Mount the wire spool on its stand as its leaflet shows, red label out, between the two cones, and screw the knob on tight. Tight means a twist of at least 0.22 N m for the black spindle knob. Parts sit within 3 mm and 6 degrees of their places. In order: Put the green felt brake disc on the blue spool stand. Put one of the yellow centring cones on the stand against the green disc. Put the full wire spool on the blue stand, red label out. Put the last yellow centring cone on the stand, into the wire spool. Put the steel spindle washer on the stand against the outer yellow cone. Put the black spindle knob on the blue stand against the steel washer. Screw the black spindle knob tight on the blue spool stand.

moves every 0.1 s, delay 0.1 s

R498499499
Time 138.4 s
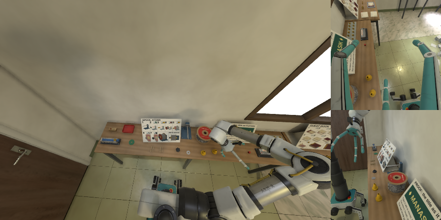C553 R631708306570568478444533424175t500404700i583548700m417548700e628608267

R498501499
R498507499e496501500
R499516499e492505502
R499525499e489510504
R499530499e491516505
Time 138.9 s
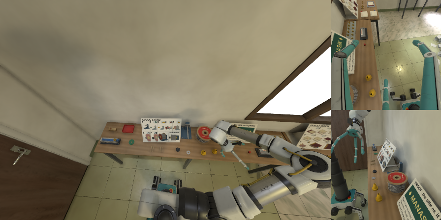C553 R631709306570568477444533424175t500404700i583548700m417548700e625606268

R499530499e493519504
R498527499e495521502
R498526499e496522501
R498526499e497523500
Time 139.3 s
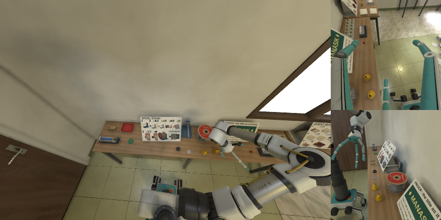C553 R631710305570568477444533424175t500404700i583548700m417548700e622603269

R499527499e497524501
R499526500e497523501
R499521499e497520498
R499513499e496514496
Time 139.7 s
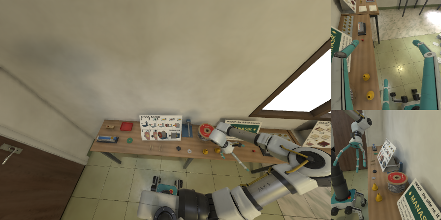C553 R631710303570568478444533424175t500404700i583548700m417548700e621601268

hold
R498501499
hold
hold
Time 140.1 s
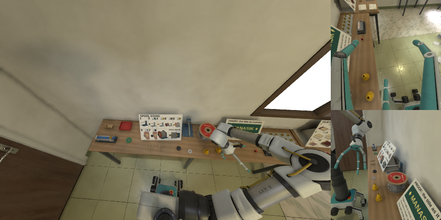C553 R631708302570568478444533424175t500404700i583548700m417548700e619598266

hold
B500503500
B499511500
B498521500
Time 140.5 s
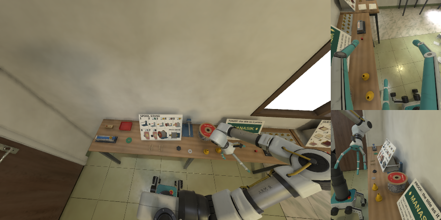C553 R629709302569568478443533424175t500404700i583548700m417548700e617598266

B497531499
B496541499
B495549499
B495554499
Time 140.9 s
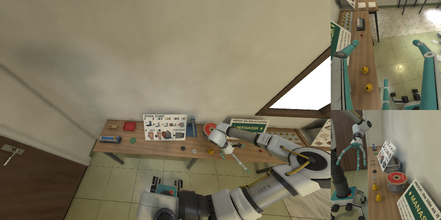C553 R627708302570568478444533424175t500404700i583548700m417548700e614597268

B495559499
B494563499
B494565499
B494566499
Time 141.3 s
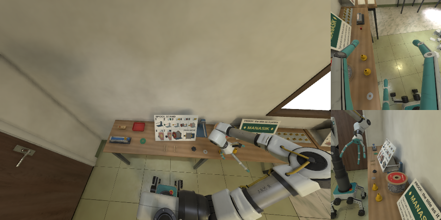C553 R629708302570568478444533424175t500404700i583548700m417548700e617598267

B494566499
B494564499
B494561499
B495556499
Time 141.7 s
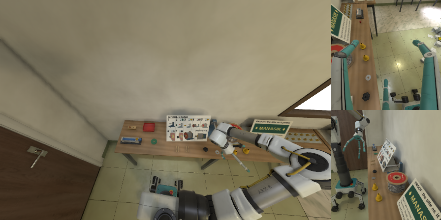C553 R631708302570568478444533424175t500404700i583548700m417548700e620598266

B496549500
B496541500
B497533499
B498524499
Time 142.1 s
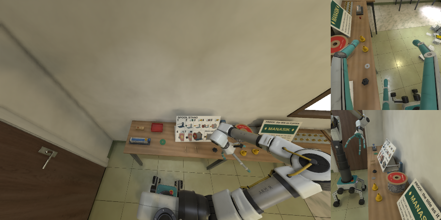C553 R633708302570568478444533424175t500404700i583548700m417548700e623598265

B499514500
hold
hold
hold
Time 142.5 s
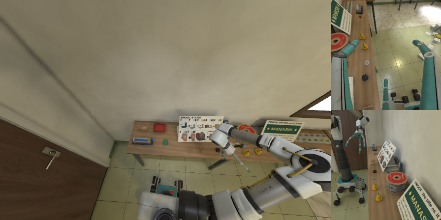C553 R633708302570568478444533424175t500404700i583548700m417548700e622598265

hold
hold
hold
R495499499501500501500t500504500i497498500m503498500e507506495
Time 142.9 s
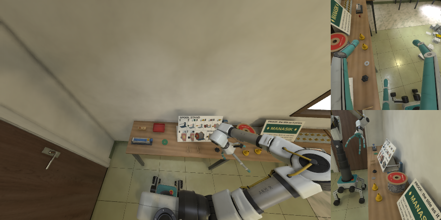C553 R631708302570568478444533424175t500404700i583548700m417548700e619598266

R496501499501499503500t500509500i492495500m508495500e516512487
R496504499503498507500t500512500i490494500m510494500e525520477
R495506499504497511500t500511500i490495500m510495500e527522469
R493509499505496514500t500511500i490495500m510495500e530524460
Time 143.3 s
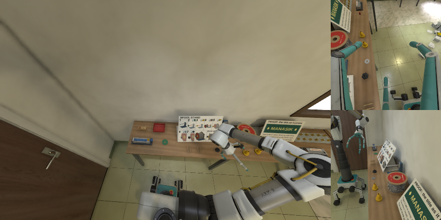C553 R630710302565573480443531424153t500417700i572541700m428541700e625603260

R490511499506495517500t500511500i491495500m509495500e531528454
R488513500507494520500t500511500i491494500m509494500e532534448
R486514500508494521500t500511500i491494500m509494500
R484515501508494522500t500511500i490494500m510494500
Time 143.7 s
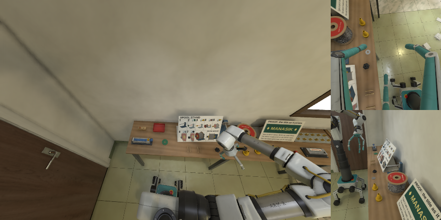C553 R626715303550586489441524423124t500432700i560534700m441534700e635612246

R481515502508493522500t500511500i490495500m510495500
R478515503508493523500t500511500i490495500m510495500
R474516504507493523500t500511500i490494500m510494500
R468516506507493523500t500503500i496497500m504497500
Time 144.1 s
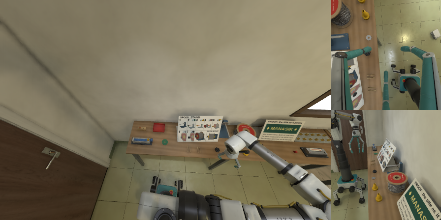C553 R618721304527596500442516420094t500447700i546527700m454527700e642629230

R463516508506493522500t500513498i483490498m516490498
R456516511505493521500t500503500i497499500m503499500
R451515512504493520500t500511499i488493499m512493499
R450513513503494517500t500496501i506503501m495503501
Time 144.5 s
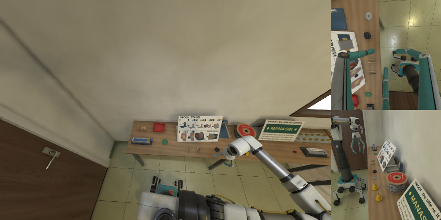C552 R604727308503600507446507416074t500456699i537521699m463521699e645643226

R452510513502496514500i505503500m495503500
R452509514501497511500e498594524
R447508517500497509500
R440507520499497507500
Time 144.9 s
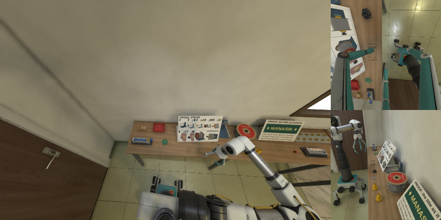C552 R587731312488599508449501414083t500452700i542524699m458524699e645673234

R433507522498497505500
R431507523497497503500e474549569
R431506524497497501500e474527572
R431506525496497499500e475508574
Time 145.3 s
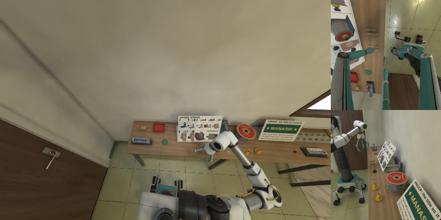C553 R566734319483598505452496413084t500452700i542524699m458524699e636693257

R432507526496498498500e472498574
R433508528497498497500e468493573
R434510529497498496500e464490570
R435511529498498495500e459489567
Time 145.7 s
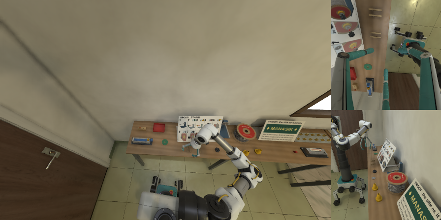C553 R545737327486599500454493412084t500452700i542524699m458524699e625693282

R436513530498498495500e455486564
R437515531499498495500e450490558
R439517533499498495500
R439519534500498495500
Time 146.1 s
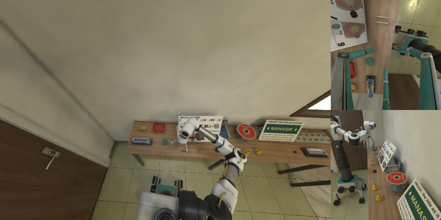C553 R526742337492600497455493411084t500452700i542524699m458524699e609690302

R441521535501497495500
R443523534502496495500
R448526533503496496500
R453528530503496497500
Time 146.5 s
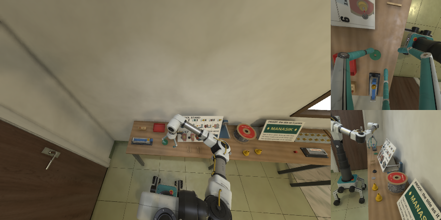C553 R508749348498600497459496409084t500452700i542524699m458524699e590691314

R462528525503497498500
R471526519503497498500
R481521513
R488515508
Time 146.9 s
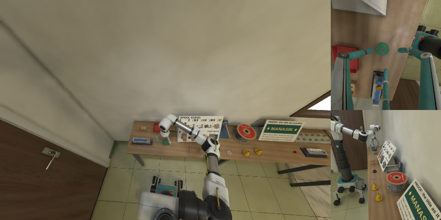C553 R498758355500600499462499408084t500452700i542524699m458524699e578693318

R494509503
hold
hold
hold
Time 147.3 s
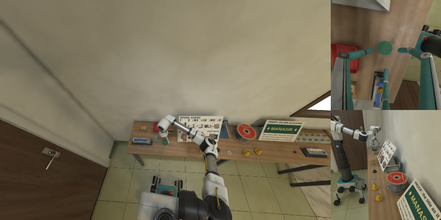C553 R497761357500600500462500408084t500452700i542524699m458524699e577694318

hold
hold
hold
R498498499
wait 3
R499500499
R501504500
R504509501
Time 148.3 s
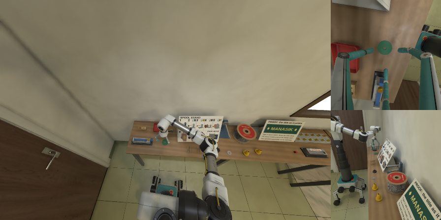C553 R497761357500600500462500408084t500452700i542524699m458524699e577694318

R506517503
R507525503
R506530502
R504532501
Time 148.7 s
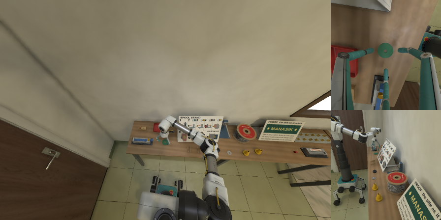C553 R499768358500600500462500408084t500452700i542524699m458524699e578697316

R502529501
R500525500
R499517500
R499510499
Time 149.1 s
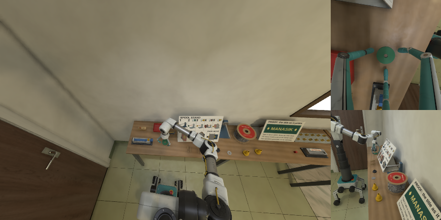C553 R500776358500600500462500408084t500452700i542524699m458524699e577700315

R499505499
hold
hold
hold
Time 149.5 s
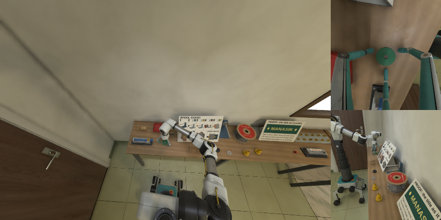C553 R500778358500600500462500408084t500452700i542524699m458524699e577701314

hold
Rt500506500i495497500m505497500
Rt500511500i490494500m510494500
Rt500512500i490494500m510494500
Rt500512500i490494500m510494500
Rt500513500i490494500m510494500
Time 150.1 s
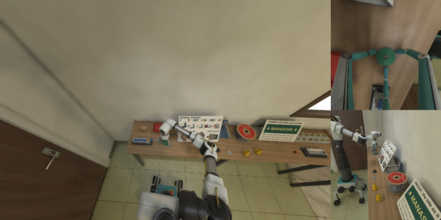C553 R500778358500600500462500408061t500464700i532519699m468518699e577701314

Rt500502500i499499500m501499500
Rt500505498i493496498m506496498
Rt500506497i491495497m509495497
Rm509495498
Rt500506499
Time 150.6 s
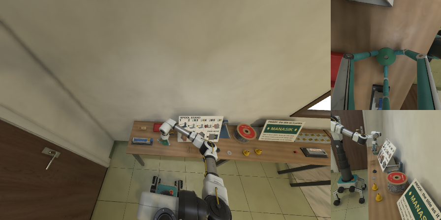C553 R500778358500600500462500408054t500468699i529517699m471517699e577700314

Rt500506500i491495499m509495499
Rt500506500i491495499m509495499
Rt500507499i490494498m510494498
Rt500509498i488493497m512493497
hold
R500499499
R500496499
R500491499
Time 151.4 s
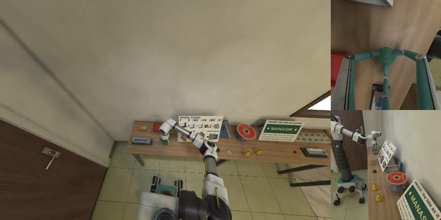C553 R500777358500600500462500408048t500471699i526516699m473515699e577700315

R501485499501499500500
R506479497503498499500
R513476495505497498500
R523474493507495497500
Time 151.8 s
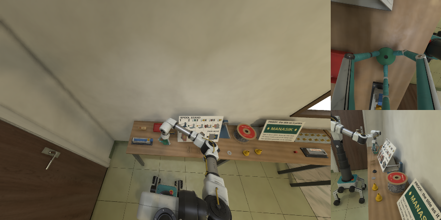C553 R502772358501600503464503407048t500471699i526516699m473515699e580698315

R533474490509493496500
R543476488512491495500
R550477486514490495500
R555478486515489495500
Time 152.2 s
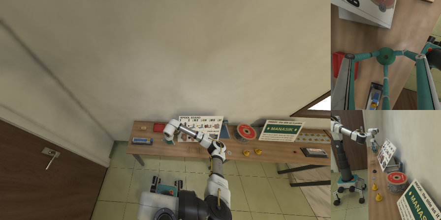C553 R515764355505599515472516405048t500471699i526516699m473515699e594693311

R557479487515488495500
R557481489514488496500
R556483492513488497500
R550486494511489498500
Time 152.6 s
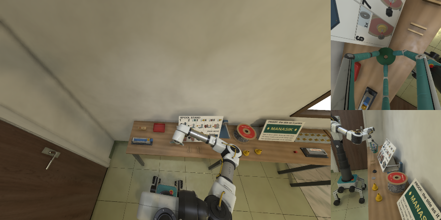C553 R533758354505595532486533407048t500471699i526516699m473515699e613687300

R543488496509490499500
R532491497507492499500
R522494498505494500500
R512496499
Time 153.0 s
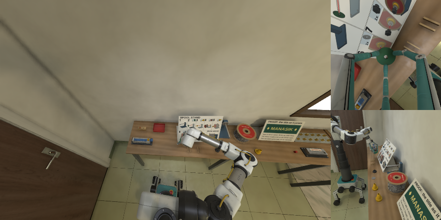C553 R545755354502591541495541409048t500471699i526516699m473515699e624683289

hold
hold
hold
hold
B500496500
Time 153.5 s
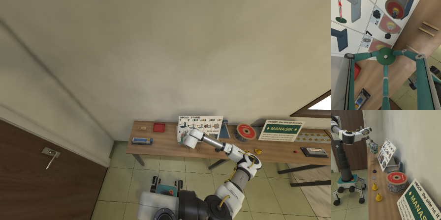C553 R546754354501591542496542409048t500471699i526516699m473515699e626682287

B501488500
R501499499501500500500 B503475500
B504463500
B504453500
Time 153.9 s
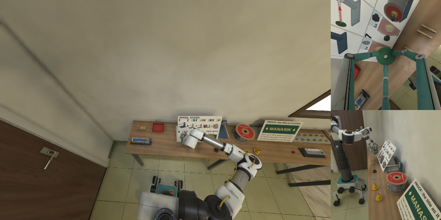C553 R550754353502591542497542409048t500471699i526516699m473515699e634682286

B505446500
B506442500
B506441501
B506443501
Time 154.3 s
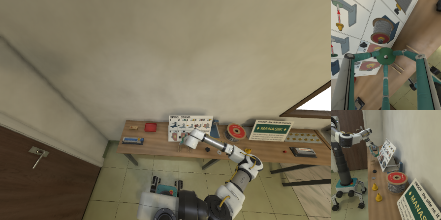C553 R548754353502590543496543410048t500471699i526516699m473515699e632682286

B505447500
B504453500
B504462500
B503474500
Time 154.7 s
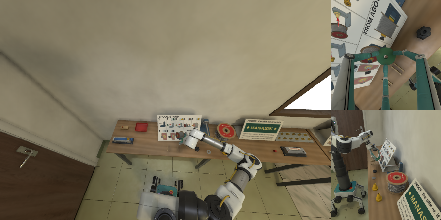C553 R545754354501590543496543410048t500471699i526516699m473515699e626682288

B501486500
hold
hold
hold
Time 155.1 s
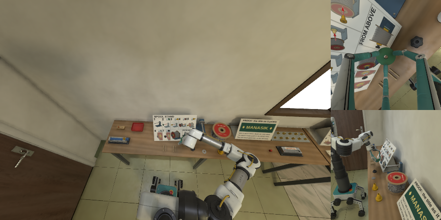C553 R543754354501590543496543410048t500471699i526516699m473515699e622683289

hold
hold
hold
hold
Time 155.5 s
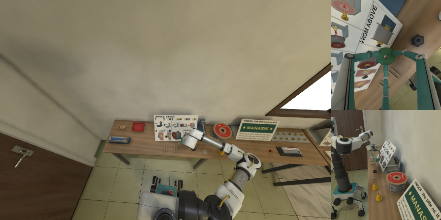C553 R546754354502590543496543410048t500471699i526516699m473515699e627682287

hold
hold
hold
R497502496499500501500
R494506492498500503500
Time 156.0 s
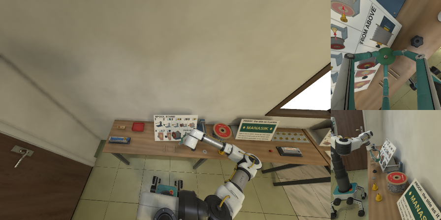C553 R546754354501590543496543410048t500471699i526516699m473515699e626682287

R490511485497500506500
R486515479496499509500
R481517473495498513500
R477517468494498516500
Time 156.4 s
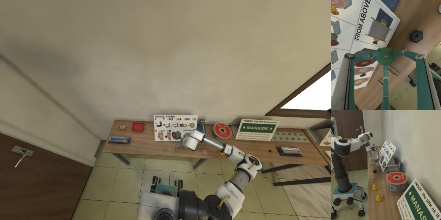C553 R543758349495592539494539408048t500471699i526516699m473515699e628685283

R475511467494498520500
R474503469495497522500
R474493474496497524500
R475484480498496525500
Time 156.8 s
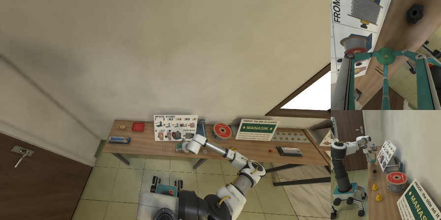C553 R534762338474591533489531406048t500471699i526516699m473515699e632687274

R477476489499497525500
R479470497501497525500
R481465506503498526500e512491474
R483463514504498526500e510495477
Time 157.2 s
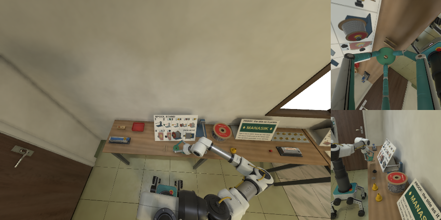C553 R525754335449581530485526405048t500471699i526516699m473515699e637686265

R486463522505500526500
R490465529506501525500
R494470535507503524500
R499477540508505523500
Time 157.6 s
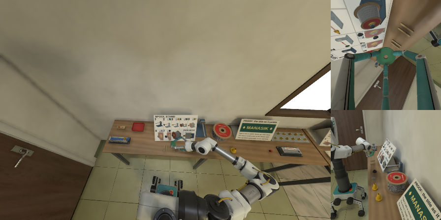C553 R519741342429562533478525406048t500471699i526516699m473515699e638687261

R506488541509508521500
R513500538510511517500
R522513530511514511500
R528523520511516504500
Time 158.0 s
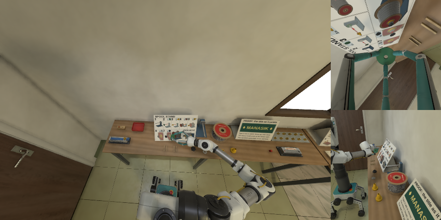C553 R521736356421542544465527411048t500471699i526516699m473515699e635697255

R534530507511516497500
R537533496511515491500
R540532485512513485500
R540529478512511482500
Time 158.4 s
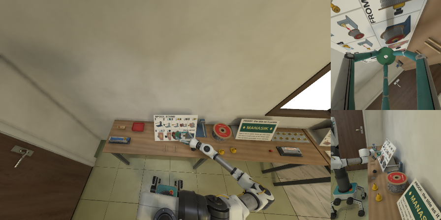C553 R533746360431538561452539422048t500471699i526516699m473515699e636700244

R539525474512509480500
R537520472511508479500
R536515473512506478500
R536510474512505478500
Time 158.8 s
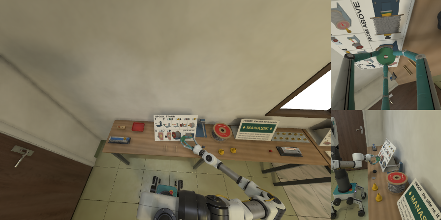C553 R548755353446542573455559433048t500471699i526516699m473515699e641690236

R534507475513504478500
R533505476513504479500
R532503479514504479500
R532501481514504479500
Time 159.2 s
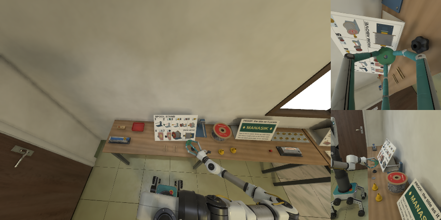C553 R561758346461543581469577445048t500471699i526516699m473515699e643682231

R530500483515503479500
R529498485515504480500
R528498488515504480500
R527498490515505480500
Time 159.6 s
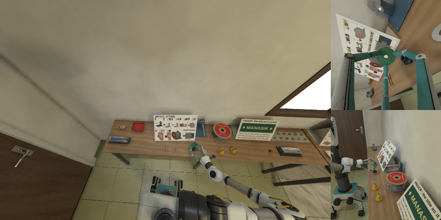C553 R572758341473536589487590459048t500471699i526516699m473515699e644679228

R525498493515505480500
R524499495516506481500
R522499497516507481500
R521500498516508481500e495519503
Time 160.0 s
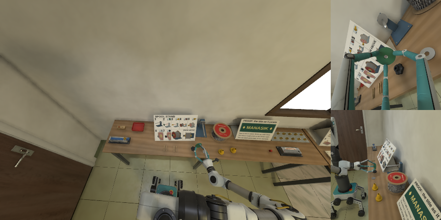C552 R581757339485525596505597476048t500471699i526516699m473515699e643681227

R520501500515508482500
R518503501515508483500
R515503502513508485500
R512503502511507487500
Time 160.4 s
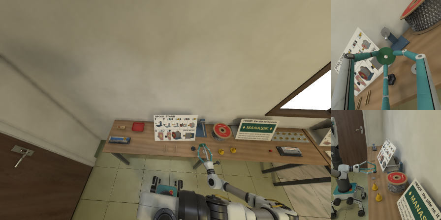C552 R589757340497510599523597491048t500471699i526516699m473515699e641689228

R509502502508506490500
R506501501506504493500
hold
R501499500502502498500
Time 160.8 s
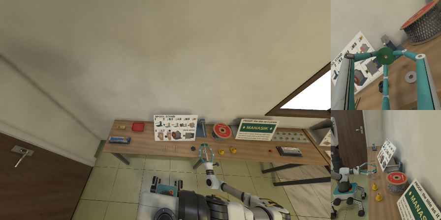C553 R592757341503501600533594498048t500471699i526516699m473515699e639694229

hold
hold
R499499499500500500500
hold
